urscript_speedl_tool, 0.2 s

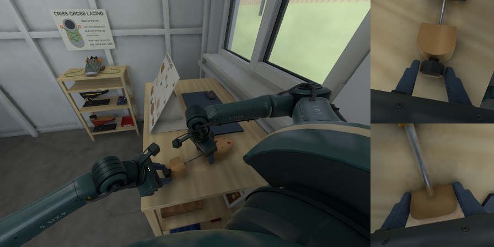R 78 452 364, 22 97 14, -52 0 86, 69. L -71 445 274, 47 75 46, 50 20 -84, 43. Base. Head -39 39. Camera 1230, 0 63 78, 100 0 0

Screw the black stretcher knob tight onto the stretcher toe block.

speedl(in_tool([0.000, 0.000, 0.000, 0.00, 0.00, 0.00]), a=5) # right
rq_move(117) # right
speedl(in_tool([0.003, -0.011, -0.002, -0.99, 0.02, -0.84]), a=5) # left
rq_move(156) # left
set_base([0.000, 0.000, 0.00])
set_head([0.00, 0.00])
